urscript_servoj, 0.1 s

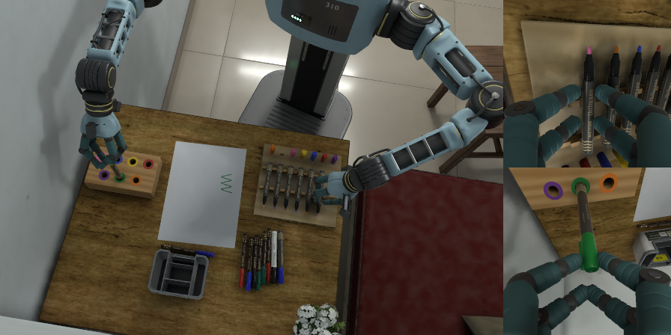R joints 98 44 -91 61 94 -61 -83, 704 -300 196, 54 18 -82, -21 97 8, 10, tips 18 -11 128, 19 15 131, -19 4 127, -19 -4 127. L joints 101 63 -116 106 -76 55 -37, 479 216 37, 10 -35 -93, 27 -89 37, 13, tips 18 15 131, 19 -14 130, -19 -14 130, -19 14 130. Torso joints 577. Base. Camera 957 171 1235, -36 -13 -93, -44 90 4
servoj([1.7035, 0.7663, -1.5923, 1.0714, 1.6346, -1.0654, -1.4511]) # right
rq_move(233) # right
set_thumb([0.018, -0.011, 0.128]) # right
set_index([0.019, 0.015, 0.131]) # right
set_middle([-0.019, 0.004, 0.127]) # right
set_ring([-0.019, -0.004, 0.127]) # right
servoj([1.7617, 1.0929, -2.0231, 1.8461, -1.3241, 0.9619, -0.6461]) # left
rq_move(225) # left
set_thumb([0.018, 0.015, 0.131]) # left
set_index([0.019, -0.014, 0.130]) # left
set_middle([-0.019, -0.014, 0.130]) # left
set_ring([-0.019, 0.014, 0.130]) # left
set_torso([0.577])
set_base([0.000, 0.000, 0.0000])

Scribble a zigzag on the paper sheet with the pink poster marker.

servoj([1.6961, 0.7636, -1.5931, 1.0670, 1.6351, -1.0611, -1.4536]) # right
rq_move(255) # right
set_thumb([0.019, 0.025, 0.100]) # right
set_index([0.020, -0.037, 0.075]) # right
set_middle([-0.019, -0.036, 0.081]) # right
set_ring([-0.019, 0.036, 0.082]) # right
servoj([1.7438, 1.0759, -2.0263, 1.8340, -1.3320, 0.9418, -0.6422]) # left
rq_move(217) # left
set_thumb([0.018, 0.017, 0.131]) # left
set_index([0.019, -0.017, 0.131]) # left
set_middle([-0.019, -0.017, 0.131]) # left
set_ring([-0.019, 0.016, 0.131]) # left
